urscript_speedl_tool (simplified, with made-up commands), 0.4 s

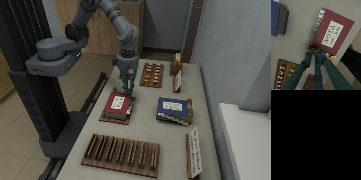R -29 574 731, 0 100 0, -59 0 -81, 23. Base. Camera 655, 1 62 78, 100 -2 0

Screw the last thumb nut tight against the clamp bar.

speedl(in_tool([0.000, 0.000, 0.000, 0.00, 0.00, -0.32]), a=5)
rq_move(180)
set_base([0.000, 0.000, 0.000])
